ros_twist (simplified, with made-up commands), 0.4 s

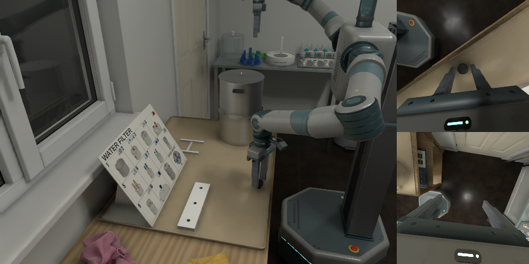R 526 -469 405, 0 0 -100, 0 -100 0, 128. L 404 468 36, 0 0 -100, 42 91 0, 50. Base. Camera 363 1464 790, 24 -84 -48, -97 -25 -3

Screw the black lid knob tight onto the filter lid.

right_twist: {linear: {x: 0.000, y: 0.000, z: 0.000}, angular: {x: 0.00, y: 0.00, z: 0.00}}
right_gripper: {position: 0.128}
left_twist: {linear: {x: 0.000, y: 0.001, z: -0.011}, angular: {x: 0.00, y: 0.00, z: 0.00}}
left_gripper: {position: 0.050}
cmd_vel: {linear: {x: 0.000, y: 0.000}, angular: {z: 0.000}}
